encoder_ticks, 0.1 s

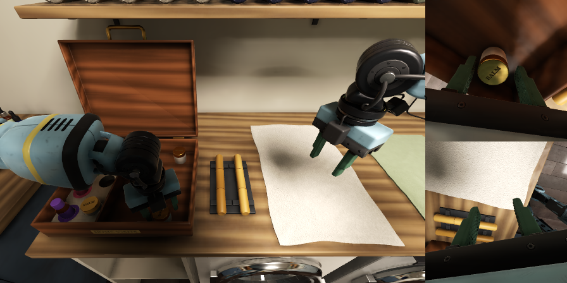R joints 137 53 -112 115 -72 85 -58, 421 -259 197, 0 0 -100, -90 -43 0, 50. L joints 111 37 -105 122 -94 77 -69, 377 133 54, 0 0 -100, 44 -90 0, 59. Torso joints 477. Base. Head 0 42. Camera 147 0 504, 74 0 -67, 0 -100 0
3612,2652,771,3354,1224,3020,1390,50,3315,2468,848,3431,984,2924,1258,59,477,0,0,2048,2048,2526

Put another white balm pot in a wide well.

3612,2653,771,3354,1224,3020,1390,50,3304,2466,843,3429,970,2918,1260,59,477,0,0,2048,2048,2525
